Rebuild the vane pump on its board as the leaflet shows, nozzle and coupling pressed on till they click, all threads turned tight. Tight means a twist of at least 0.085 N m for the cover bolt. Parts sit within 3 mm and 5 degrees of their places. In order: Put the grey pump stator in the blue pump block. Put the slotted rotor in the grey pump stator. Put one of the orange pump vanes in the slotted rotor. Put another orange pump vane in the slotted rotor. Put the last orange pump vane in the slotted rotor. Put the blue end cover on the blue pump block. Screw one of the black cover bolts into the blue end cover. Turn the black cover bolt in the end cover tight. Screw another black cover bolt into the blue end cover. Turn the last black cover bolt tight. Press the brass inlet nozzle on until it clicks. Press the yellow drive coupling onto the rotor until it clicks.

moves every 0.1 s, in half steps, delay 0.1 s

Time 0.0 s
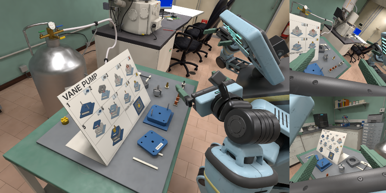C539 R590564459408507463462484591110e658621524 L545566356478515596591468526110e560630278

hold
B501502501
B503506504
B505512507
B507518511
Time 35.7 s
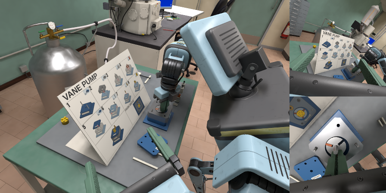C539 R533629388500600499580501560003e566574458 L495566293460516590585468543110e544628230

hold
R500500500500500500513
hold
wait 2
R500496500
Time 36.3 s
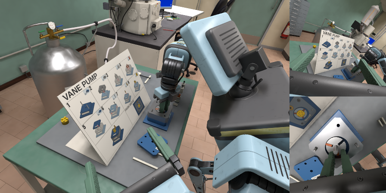C539 R533629388500600499580501560016e566574458 L495566293460516590585468543110e544628230

R500470500
R505446503
R530460522500492500500
R557488546500482500503
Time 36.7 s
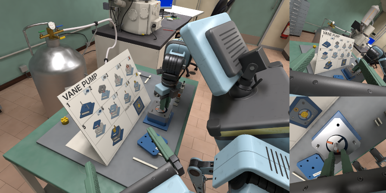C539 R533623388500600499580501560016e567572458 L495566293460515590585468543110e544628230

R570508564500476500500
R572516573500474500500
R567522579500474500500e567524577
R561526585503474500500e574528576
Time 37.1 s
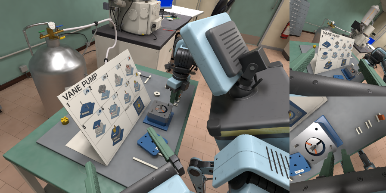C539 R547623401500600499569501573019e577574472 L495566293460515590585468543110e544628230

R551528588503474500500e576540572
R542530591502474499500e582544566
R531530587502476499500e583542558
R522528579502478499500
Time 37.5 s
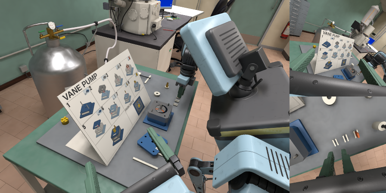C539 R559629420500600499553501585019e595582488 L495566293460515590585468543110e544628230

R513524560500484500500
R505518539500490500500
R500510518502494499500
hold
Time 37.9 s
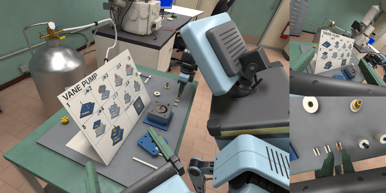C539 R562634434500600499542501591019e608589495 L495566293460515590585468543110e544628230

R500500500
hold
R500502500
R500514497
R500524497501498502500
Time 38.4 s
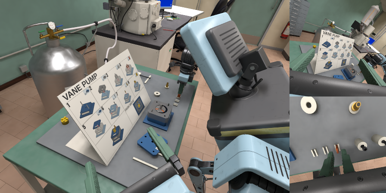C539 R562635434500600500541500591019e608590495 L495566293460515590585468543110e544628230

R500522500
R500514500
R500508500
R500502500500500500480
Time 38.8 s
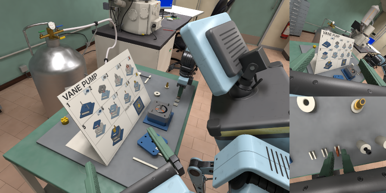C539 R562639434500600501540500592019e608592496 L495566293460516590585468543110e544628230

hold
hold
R500500500
R500498500
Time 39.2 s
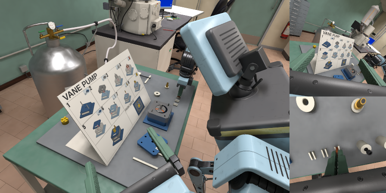C539 R563640434500600501540500592004e608592496 L495566293460516590585468543110e544628230

R500484500
R499468498500496500500
R492458491500480500500
R486454481500460500500e474474486
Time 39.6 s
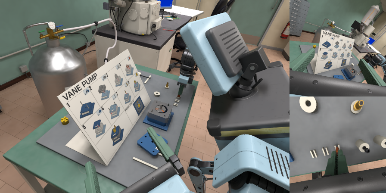C539 R562636434500600500539500592003e607591495 L495566293460516590585468543110e544628230

R474452467500444500500e455470476
R463454455500436500500e441472469
R458460446499434498500
R455466443500432500500 L500500500
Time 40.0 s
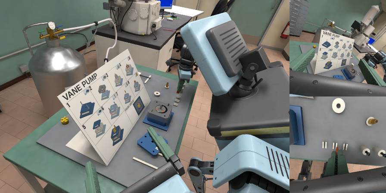C539 R557626427500600500501500600003e598585491 L495566293460516590585468543110e544628230

R454476442500432500500
R453484440500434500500
R450490440500434500500e435494448
R450496440498432501500
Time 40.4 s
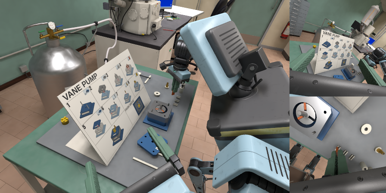C539 R547620414500600500452500588003e582583480 L495566293460516590585468543110e544628229

R453504440498434501500e449494449
R457510445500440500500e458488449
R465510457500452500500e468494461
R476510470498466501500
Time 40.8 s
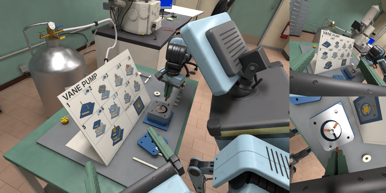C539 R536620402500600500416500554003e570581468 L495566293460516590585468543110e544628230

R487506485498482501500
hold
R500500500
hold
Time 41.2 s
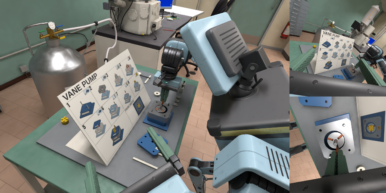C539 R533622397500600500408500540003e567582465 L495566293460516590585468543110e544628230

hold
R499502498
R497504497498498501500
R498506494497498500500
R498506494497500500500
R499508496
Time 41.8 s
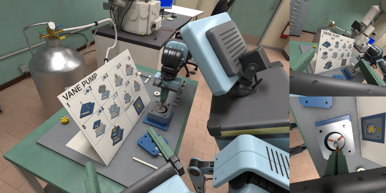C539 R532622397500600499408500539003e567582465 L495566293460516590585468543110e544628230

R500512500
R500512500
R500510500
R500510500
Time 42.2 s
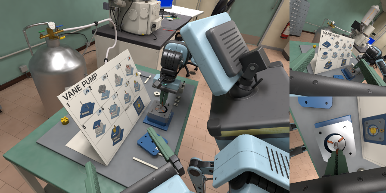C539 R532625396500600498408501540003e566584465 L495566293460516590585468543110e544628230

R500512500
R500512500
R500512500
R500512500
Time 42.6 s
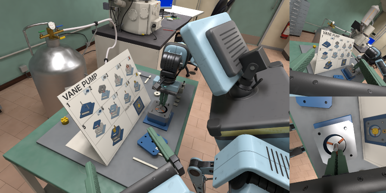C539 R532627396500600498408501540003e566585465 L495566293460516590585468543110e544628230

R499510498
R499506498
R500502500
hold
